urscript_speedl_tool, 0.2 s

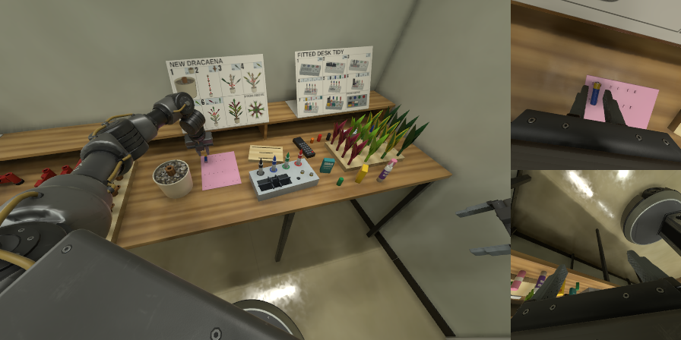R 610 498 224, -39 91 16, -37 0 -93, 110. L -248 581 655, -5 97 26, 98 0 22, 28. Base. Head 22 47. Camera 630, 0 73 68, 100 0 0

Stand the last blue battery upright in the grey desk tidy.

speedl(in_tool([0.000, 0.000, 0.000, 0.00, 0.00, 0.00]), a=5) # right
rq_move(0) # right
speedl(in_tool([-0.003, -0.004, 0.013, 0.00, 0.00, 0.00]), a=5) # left
rq_move(191) # left
set_base([0.000, 0.000, 0.00])
set_head([0.00, 0.00])
